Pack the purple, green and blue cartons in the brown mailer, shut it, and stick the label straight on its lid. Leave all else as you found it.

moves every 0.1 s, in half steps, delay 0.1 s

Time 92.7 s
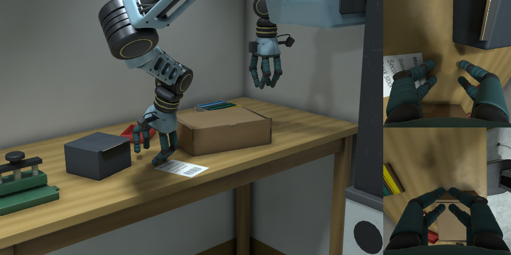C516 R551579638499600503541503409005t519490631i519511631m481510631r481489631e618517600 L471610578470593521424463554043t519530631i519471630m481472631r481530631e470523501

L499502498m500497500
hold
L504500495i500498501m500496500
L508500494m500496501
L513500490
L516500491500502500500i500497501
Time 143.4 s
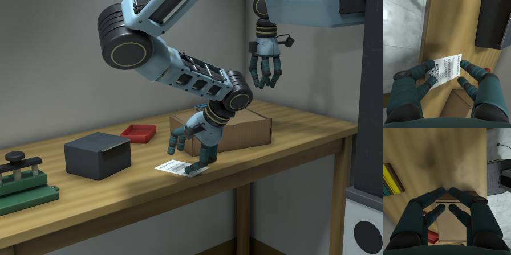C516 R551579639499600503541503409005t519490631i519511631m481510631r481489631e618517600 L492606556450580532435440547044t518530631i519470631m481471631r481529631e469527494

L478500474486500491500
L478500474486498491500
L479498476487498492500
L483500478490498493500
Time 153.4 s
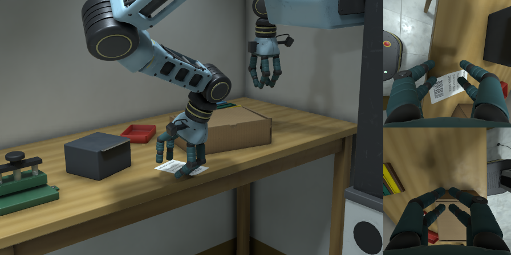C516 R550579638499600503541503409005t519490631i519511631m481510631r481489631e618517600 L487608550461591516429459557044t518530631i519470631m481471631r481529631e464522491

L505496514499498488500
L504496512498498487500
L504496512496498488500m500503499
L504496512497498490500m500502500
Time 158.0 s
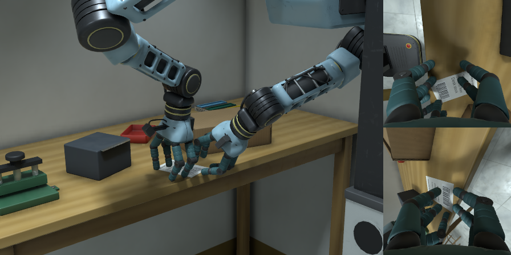C516 R505610558442571541558571460020t519482631i519518631m481518631r481482631e601545569 L484611551486598510437483576044t518530631i519470631m481470631r481529631e460517488

Lm500497500
R503498500
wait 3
L504500502
L506502505
L508502507
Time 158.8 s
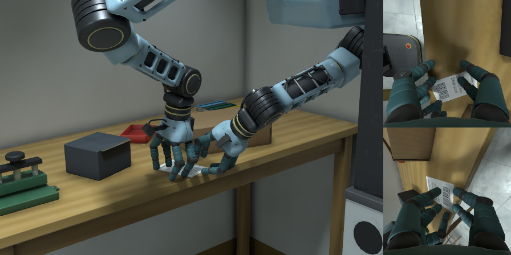C516 R505610558442571541558571460020t519482631i519518631m481518631r481482631e601545569 L484611551485598510437483576044t518530631i519470631m481470631r481529631e460518488

L509502508
L509500508
L509500508m500498501
L508500507
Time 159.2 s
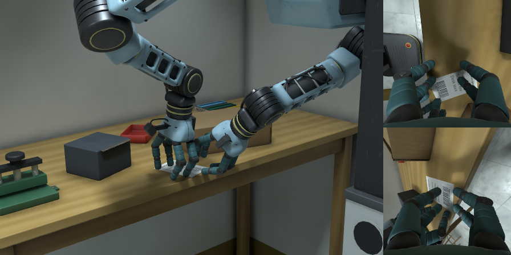C516 R505610558442571541558571460020t519482631i519518631m481518631r481482631e601545569 L485611552485598510437483576044t518530631i519470631m481469631r481529631e461518490

L509500506
L509500506
Lm500499501
hold
L509500506
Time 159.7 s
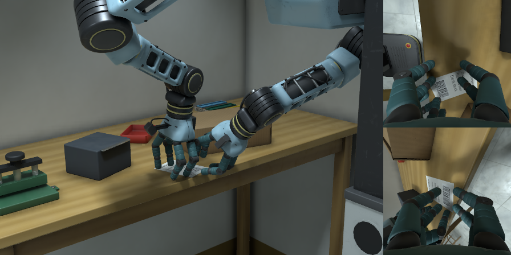C516 R505610558442571541558571460020t519482631i519518631m481518631r481482631e601545569 L485611552485598509438483576044t518530631i519470631m481469631r481529631e461518490

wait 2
L509498506m500500501
hold
L508496507
L508496507m500501500
L509494506m500501499
L509494506
L509492506
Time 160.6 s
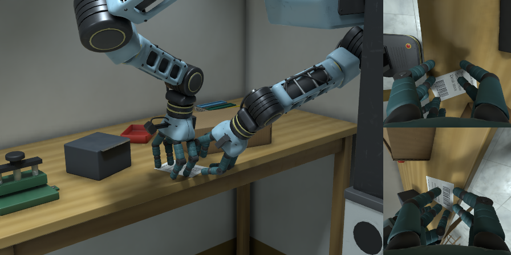C516 R505610558442571541558571460020t519482631i519518631m481518631r481482631e601545569 L485611553485598509438483576044t518530631i519470631m481468632r481529631e461518491

Lm500502499
L509492506
R503500500 Lm500503499
hold
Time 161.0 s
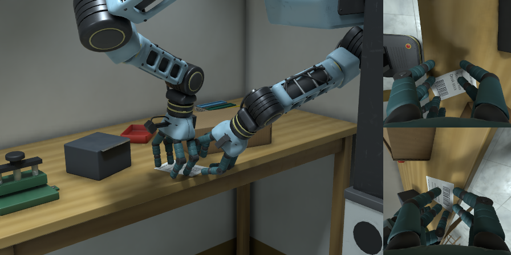C516 R505610558442571541558571460020t519482631i519518631m481518631r481482631e601545569 L485610553484598509438483576044t518530631i519470631m481468631r481529631e461518491

Lm500503499
hold
R505498504 Lm500504499
R516494508 L504498499m500504500
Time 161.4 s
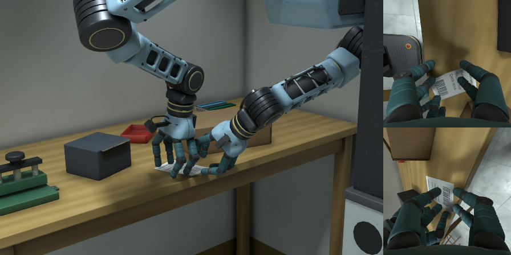C516 R505610558442571541558571460020t519482631i519518631m481518631r481482631e601545569 L485610553484598509438483576044t518530631i519470631m481469631r481529631e461518490

R530490517 L501498494
R550484530 L500494490502492499500m500504500
R564480545 L499488486500486500500
R573480560 L504480482500474500500m500499500e493490490
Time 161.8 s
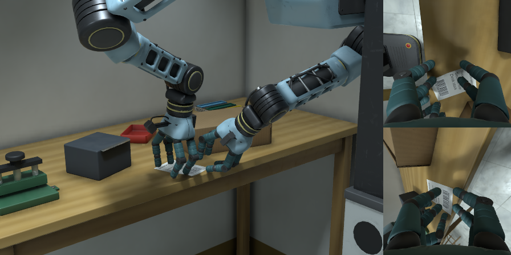C516 R509608560442571541558571460020t519482631i519518631m481518631r481482631e605544572 L485610552485598510437483576044t518530631i519470631m481471631r481529631e460517489

R576480571 L507474480500466500500
R573482570 L511478484500458500500
R566484565 L516488491500456500500
R551488552 L519496496500454500500
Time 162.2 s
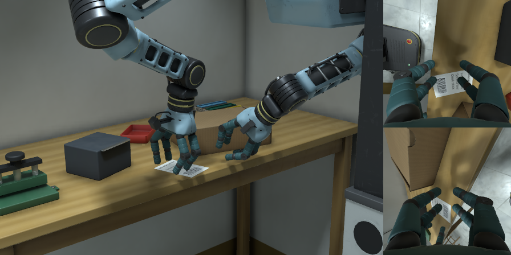C516 R522605571442571540558571460020t519482631i519518631m481518631r481482631e618539580 L486606549484598507424483563044t518530631i519470631m481471631r481529631e459516488

R536492538 L520500497500454500500
R520496520 L520502497500454500500
L519502496500454500500
L519502496500454500500
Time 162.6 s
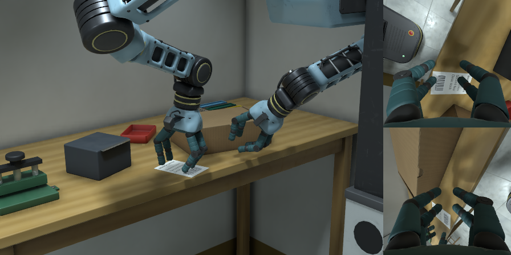C516 R529603579442571540558571460020t519482631i519518631m481518631r481482631e626535584 L489606549482598502410483540044t518530631i519470631m481471631r481529631e461519489

R502500499 L519500496500454500500
L520500497500456500500
L519500496500456500500
L518502497500454500500
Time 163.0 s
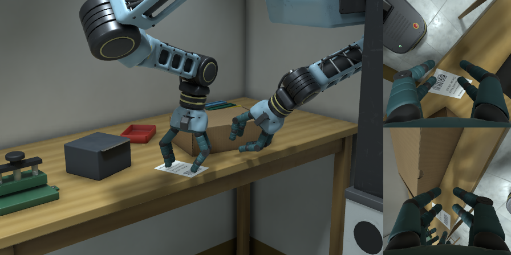C516 R529603579442571541558571460020t519482631i519518631m481518631r481482631e626535584 L492606548482598497402483513044t518530631i519470631m481471631r481529631e464522490

L519502496500454500500
L519500498500454500500
L519500496500454500500
L518500497500454500500
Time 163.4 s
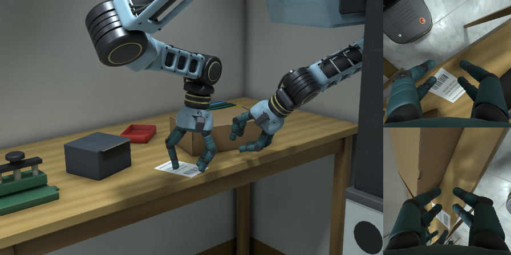C516 R529603579442571541558571460020t519482631i519518631m481518631r481482631e626535584 L495606547484598493402483486044t518530631i519470631m481471631r481529631e467525491

L519502496500454500500
L519502496500454500500
L518500497500456500500e510510507
L518500497500458500500
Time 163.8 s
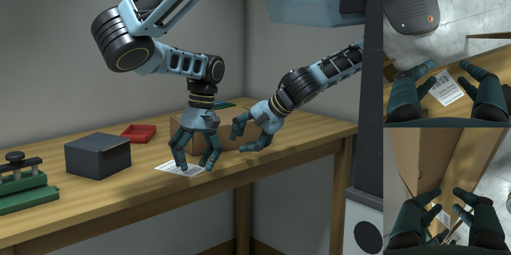C516 R529603579442571541558571460020t519482631i519518631m481518631r481482631e626535584 L499607547487598488410483459044t518530631i519470631m481471631r481529631e469528491

L515500496500464500500
L510506497500472500500
L506510498500482500500
L503516498
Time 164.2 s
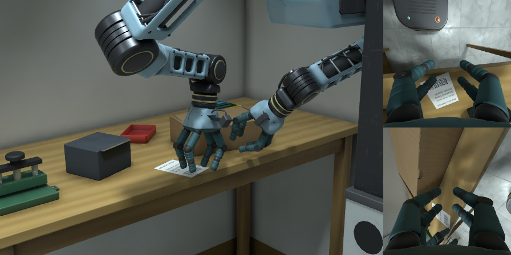C516 R529603579442571541558571460020t519482631i519518631m481518631r481482631e626535584 L501607547490598485422483440044t518530631i519470631m481471631r481529631e470529492

L502516499
L500514497
L502510499
hold
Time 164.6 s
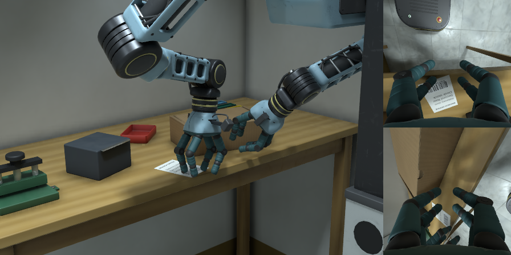C516 R529603579442571541558571460020t519482631i519518631m481518631r481482631e626535584 L501610547490598485424483437044t518530631i519470631m481471631r481529631e472530492

L500504500
L499504498
hold
hold
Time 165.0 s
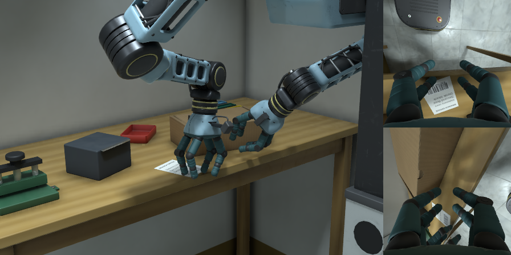C516 R529603579442571541558571460020t519482631i519518631m481518631r481482631e626535584 L501611547490598485424483437044t518530631i519470631m481471631r481529631e472531492

L502500499m500499500
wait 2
Lm500498501
hold
L497500500
L494500502
L491502504
L491502504m500498500
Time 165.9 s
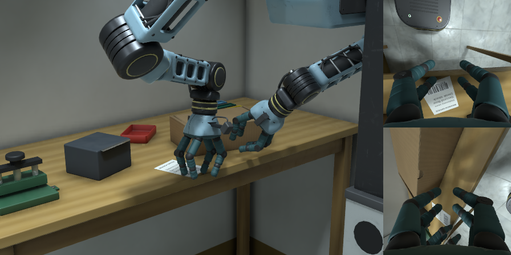C516 R529603579442571541558571460020t519482631i519518631m481518631r481482631e626535584 L501611547490598485424483437044t518530631i519470631m481471631r481529631e472531492

L492502503
L492502503m500497500
L492500503
L489500506m500498501
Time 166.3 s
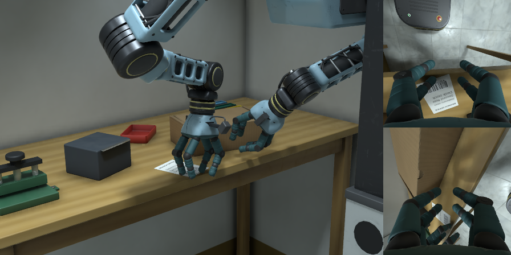C516 R529603579442571541558571460020t519482631i519518631m481518631r481482631e626535584 L500611548491598485424483438044t518530631i519470631m481470631r481529631e472530492

L489500508
L487500510
L486500511
hold
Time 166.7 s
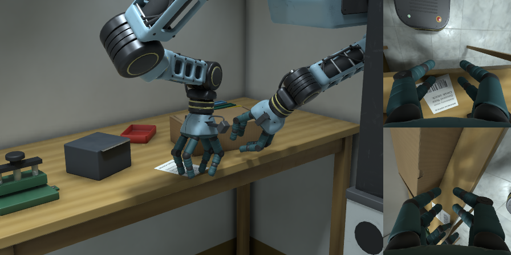C516 R530603579442570541558571460020t519482631i519518631m481518631r481482631e626535584 L500611547491598484423483438044t518530631i519470631m481469631r481529631e472530493

hold
L487502512m500501500
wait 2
Lm500501500
hold
Lm500502500
hold
L486500511
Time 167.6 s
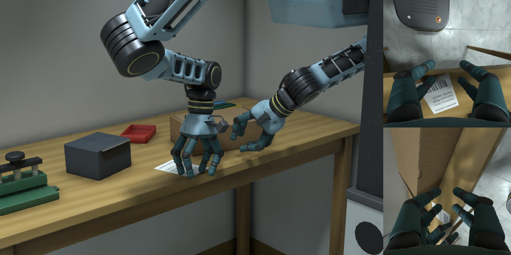C516 R530603579442570541558571460020t519482631i519518631m481518631r481482631e626535584 L499611547491598484422483439044t518530631i519470631m481469631r481529631e472530493

L484500509
L482500509
Lm500503499
L483500510m500504499
L483500510m500506499
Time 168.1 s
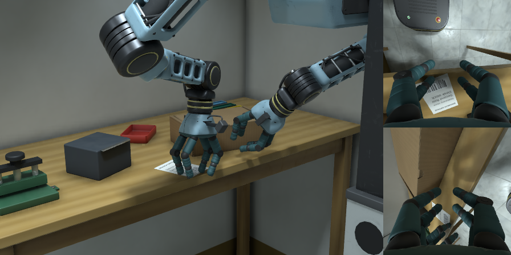C516 R530603579442570541558571460020t519482631i519518631m481518631r481482631e626535584 L499611547491598484422483440044t518530631i519470631m481467631r481529631e472530492

hold
Lm500507499
Lm500508499
Lm500509499
Lm500510499
hold
Lm500511498
Lm500512498
L483498510
L482498509m500513498
Lm500514498
L482498509
Lm500516497
L483498510
Lm500517496
Lm500518496
Lm500519496
Lm500519496
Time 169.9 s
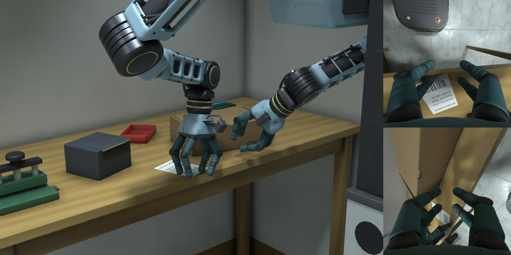C516 R530603579442570541558571460020t519482631i519518631m481518631r481482631e626535584 L499611547491598484422483440044t518530631i519470631m481466632r481529631e471530492

Lm500520495
Lm500521495
hold
L480496510m500522495
hold
Lm500523494
hold
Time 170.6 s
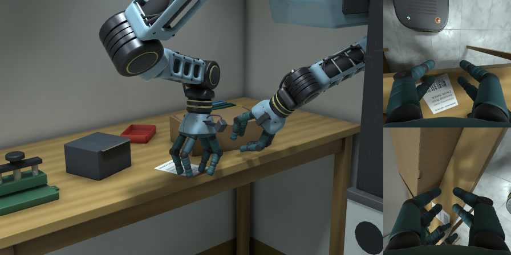C516 R530603579442570541558571460020t519482631i519518631m481518631r481482631e626535584 L499610547492598484422483440044t518530631i519470631m481467631r481529631e471530492

Lm500524494
hold
Lm500525493
hold
Lm500525493
Lm500526492
hold
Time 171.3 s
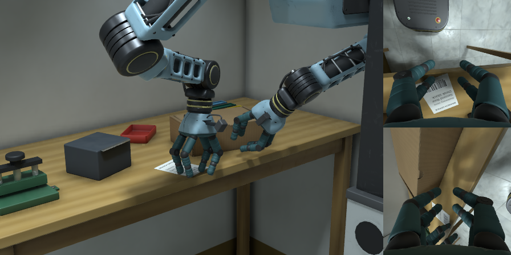C516 R530603579442570541558571460020t519482631i519518631m481518631r481482631e626535584 L499610547492598484421484440044t518530631i519470631m481467631r481529631e471530492

L480498510
Lm500527492
L480498510
L480496510m500527492
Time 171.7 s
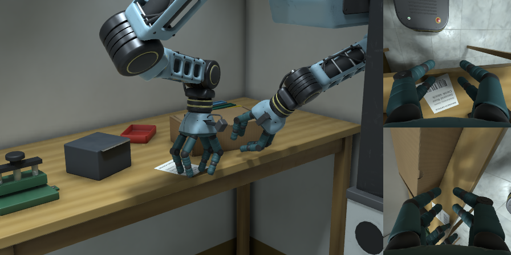C516 R530603579442570541558571460020t519482631i519518631m481518631r481482631e626535584 L499610547492598484421484440044t518530631i519470631m481468631r481529631e471530492

hold
hold
hold
Lm500526492
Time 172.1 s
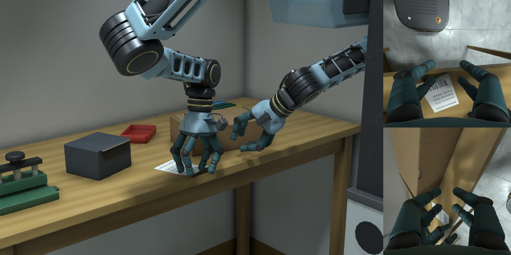C516 R530603579442570541558571460020t519482631i519518631m481518631r481482631e626535584 L499610548492598484421484440044t518530631i519470631m481470631r481529631e471530492

hold
hold
L477500510m500526492
L478498511
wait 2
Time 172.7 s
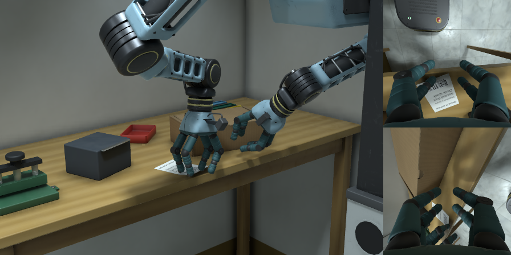C516 R530603579442570541558571460020t519482631i519518631m481518631r481482631e626535584 L500609548492598484421484440044t518530631i519470631m481470631r481529631e471530492

L479498508
Lm500525492
hold
hold
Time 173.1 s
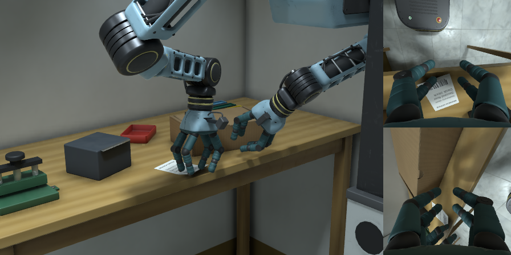C516 R530603579442570541558571460020t519482631i519518631m481518631r481482631e626535584 L500609548492598484422484440044t518530631i519470631m481471631r481529631e471529492

hold
Lm500523493
L480502507
L482502506
L485502506
L486502505
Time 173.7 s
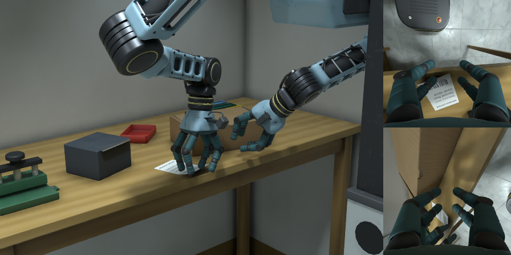C516 R530603579442570541558571460020t519482631i519518631m481518631r481482631e626535584 L500609548492598485422484440044t518530631i519470631m481472631r481529631e471529492

L488500504m500521494
L487500502
R497500500
Lm500519495
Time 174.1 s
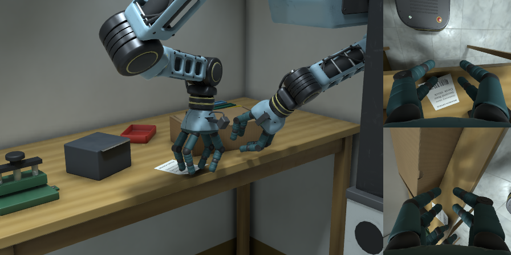C516 R530603579442570541558571460020t519482631i519518631m481518631r481482631e626535584 L500609548491598485422484439044t518530631i519470631m481474630r481529631e471530493

Lm500518495
Lm500517495
Lm500516496
hold
Lm500515496
L485502504
L486504505m500514497
Lm500513497
L486506505
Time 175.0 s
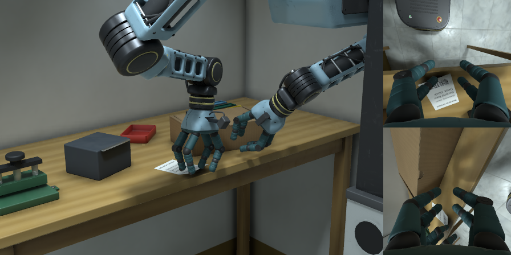C516 R530603579442570541558571460020t519482631i519518631m481518631r481482631e626535585 L500609549491598485423483439044t518530631i519470631m481476630r481529631e471530493

L497504502m500496501
L504502499m500488502
Lm500487502
Lm500491501
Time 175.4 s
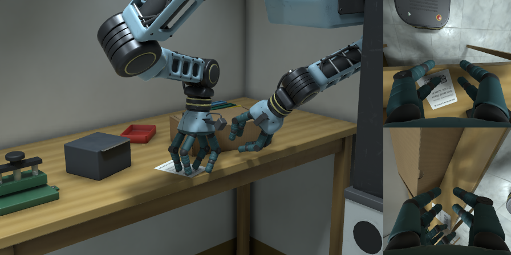C516 R529603579442571541558571460020t519482631i519518631m481518631r481482631e626535585 L498610549490598485424483437044t518530631i519470631m481477630r481529631e472530493

Lm500495501
hold
hold
hold
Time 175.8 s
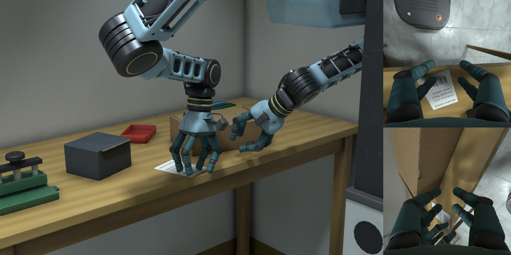C516 R529603579442571541558571460020t519482631i519518631m481518631r481482631e626535584 L499610549490598485424483437044t518530631i519470631m481470631r481529631e472530493

hold
L497488492500504500500
L493478488501508502500
L489480488501518504500
L491488494500530507500
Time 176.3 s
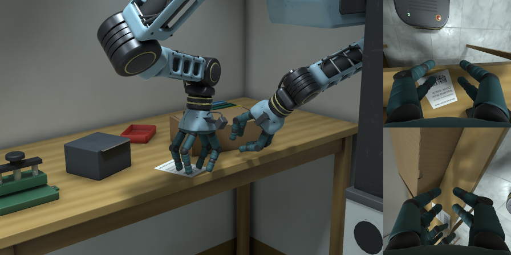C516 R529603579442571541558571460020t519482631i519518631m481518631r481482631e626535584 L498608549490598485423483439044t518530631i519470631m481470631r481529631e471529492

L490496497499538508500
L492498499499542508500
L490498500502544509500
L489498498502544509500
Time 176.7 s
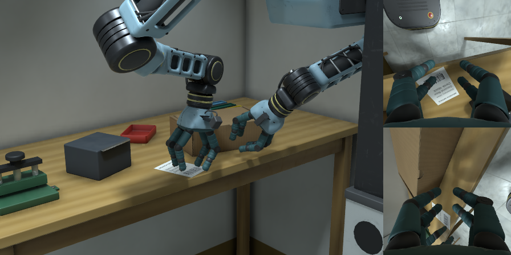C516 R529603579442571541558571460020t519482631i519518631m481518631r481482631e626535584 L496607548483598488413479455044t518530631i519470631m481470631r481529631e469528492

L489498498502544509500
L489498498500544510500
L490498500500544510500
L490498500500544510500e488482504
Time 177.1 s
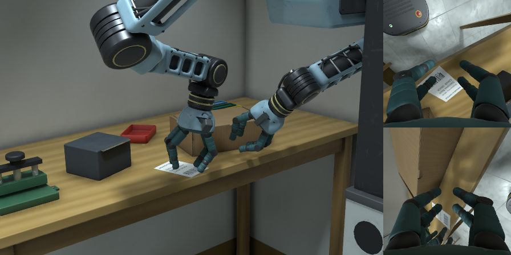C516 R529603579442571541558571460020t519482631i519518631m481518631r481482631e626535584 L494607548475597494405475480044t518530631i519470631m481470631r481529631e468526492

L489498498502544509500
L489498498502544509500
L489498498500544507500
L492498499500544507500
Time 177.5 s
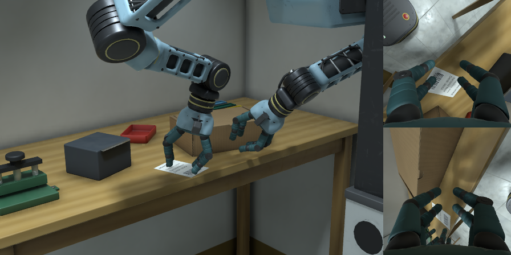C516 R529603579442571541558571460020t519482631i519518631m481518631r481482631e626535584 L492606549469595502405469505044t518530631i519470631m481470631r481529631e465523492

L489498498500544510500
L489498498500544510500
L489498498500544510500
R499500496 L489498498502544509500
